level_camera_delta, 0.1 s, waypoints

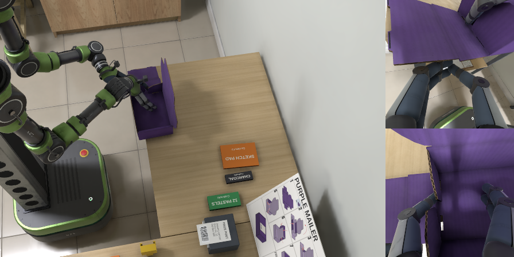R -152 1632 1050, 58 80 11, 22 -3 -98, 80, tips 0 -28 147, 12 68 146, -12 69 146. L -249 1690 1122, 81 48 -33, -21 -29 -93, 0, tips 0 5 144, 12 -3 146, -12 -4 146. Base. Camera 2434, 2 88 48, 100 -2 0

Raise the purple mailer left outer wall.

R500505499503499502481t500519493i500499500m500498501 L501486502500499500500t500499500i500500500m500501500 B500499500
